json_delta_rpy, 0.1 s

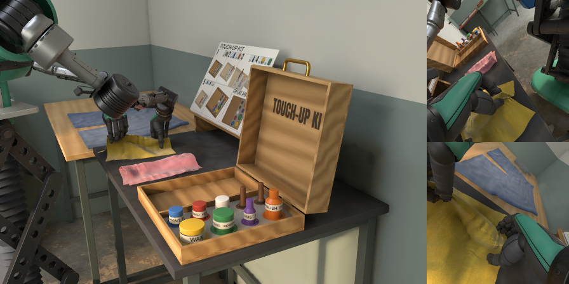R 524 -90 18, 0 0 -100, 43 90 0, 58, tips 15 10 124, 21 84 125, 4 83 126, -13 84 121, -27 86 109. L 366 -26 63, 0 0 -100, 39 92 0, 0, tips 16 -41 123, 22 -54 126, 5 -54 125, -12 -48 122, -28 -49 109. Base. Camera -451 -1261 509, 70 64 -31, 66 -75 -3

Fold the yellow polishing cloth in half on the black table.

{"right": {"position": {"x": 0.1, "y": 0.0, "z": -1.0}}}
